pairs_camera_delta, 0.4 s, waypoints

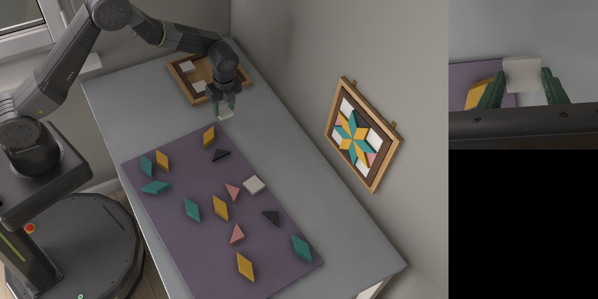R -2 -137 1484, 0 60 80, 87 -39 30, 48. Base. Camera 1169, 0 -60 -80

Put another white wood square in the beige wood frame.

position x=-17 y=-127 z=+96 rotation rx=+0.4 ry=+0.7 rz=+0.8 grip=-10 | base forward=+0 left=+0 turn_left=+0.0
